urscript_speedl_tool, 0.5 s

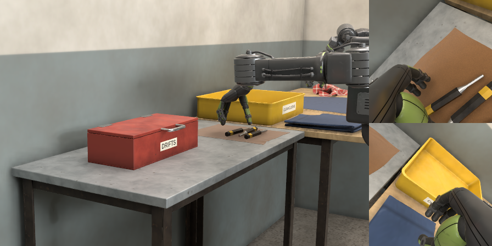R 513 217 2113, 0 100 0, -84 0 53, 32, tips 15 23 124, 21 70 126, 4 70 125, -12 71 122, -27 73 109. L 188 334 1918, 7 99 -10, 79 -11 -60, 91, tips 17 8 124, 20 -102 125, 4 -94 126, -13 -84 123, -25 -68 109. Base. Camera 383, 0 18 98, 100 -1 0

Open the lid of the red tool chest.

speedl(in_tool([-0.001, 0.000, 0.000, 0.00, 0.00, 0.00]), a=5) # right
rq_move(170) # right
set_thumb([0.000, 0.000, 0.000]) # right
set_index([0.000, 0.000, 0.000]) # right
set_middle([0.000, 0.000, 0.000]) # right
set_ring([0.000, 0.000, 0.000]) # right
set_little([0.000, 0.000, 0.000]) # right
speedl(in_tool([-0.032, 0.010, -0.040, 0.08, 0.00, -0.02]), a=5) # left
rq_move(53) # left
set_thumb([-0.002, -0.030, 0.001]) # left
set_index([0.002, 0.020, 0.001]) # left
set_middle([-0.001, 0.020, -0.001]) # left
set_ring([0.000, 0.018, -0.002]) # left
set_little([0.000, 0.012, 0.003]) # left
set_base([0.000, 0.000, 0.000])
